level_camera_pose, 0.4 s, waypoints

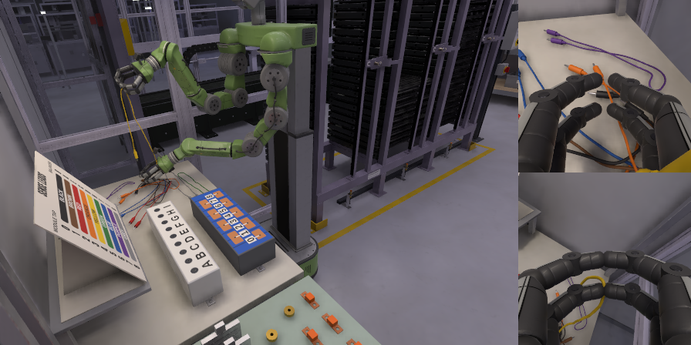R -573 267 1231, -74 41 -54, -68 -51 53, 0, tips 18 -6 131, 18 5 132, -18 6 132, -18 -8 132. L -580 688 1245, -86 43 -26, -29 0 96, 5, tips 18 11 147, 18 -10 147, -18 -10 147, -18 11 147. Base. Camera 1586, -3 49 87, 100 6 0
R357567558426541446432449553000t500500500i500500500m500500500r500500500 L355672561414543474471500596005t500500500i500500500m500500500r500500500 B500500500

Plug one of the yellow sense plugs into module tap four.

R357559558426541446432449553000t500506495i500488493m500489493r500511494 Lt500500501
